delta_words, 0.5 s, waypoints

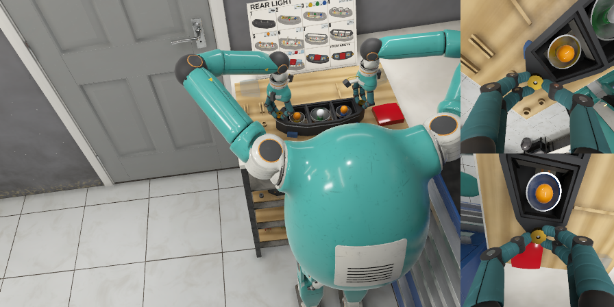R 332 1131 1051, 1 100 0, -27 0 96, 13, tips 0 -16 144, 12 16 145, -12 12 145. L 36 1130 1026, -1 100 -2, 78 0 -62, 12, tips 0 15 143, 12 -18 146, -12 -11 144. Base. Camera 2099, -10 79 61, 99 12 0

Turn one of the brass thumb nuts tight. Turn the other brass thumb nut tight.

R left 3 up 1 away 1 cw 9 close 13t500504499i500498500m500493498 L right 2 up 1 away 3 cw 9 tipright 1 close 12t500496498i500503499m500503500 B500500500
